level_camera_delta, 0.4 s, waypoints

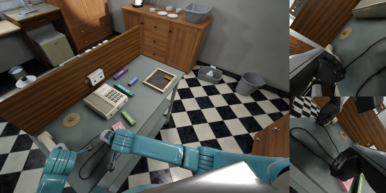R -150 610 225, 6 99 8, -82 0 57, 10, tips 15 34 124, 24 59 126, 8 59 126. L -328 605 156, -6 99 -8, 79 0 -61, 10, tips 15 -34 124, 24 -59 126, 6 -59 126. Base. Camera 653, 0 76 64, 100 0 0

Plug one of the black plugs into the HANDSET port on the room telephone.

R533451516500470500490t502521492i498491497m499489495 L514449564499535501490t502478492i498512496m499512495
